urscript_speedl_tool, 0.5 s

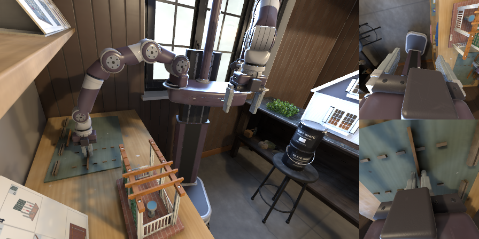R -401 575 641, -1 100 0, -92 0 -40, 14. L 238 205 524, 0 100 0, -99 0 -14, 94. Base. Camera 1448, 5 46 89, 99 -11 0

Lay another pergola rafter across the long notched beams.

speedl(in_tool([0.000, -0.001, 0.009, 0.00, 0.00, 0.00]), a=5) # right
rq_move(254) # right
speedl(in_tool([0.000, 0.000, 0.000, 0.00, 0.00, 0.00]), a=5) # left
rq_move(0) # left
set_base([0.000, 0.000, 0.000])
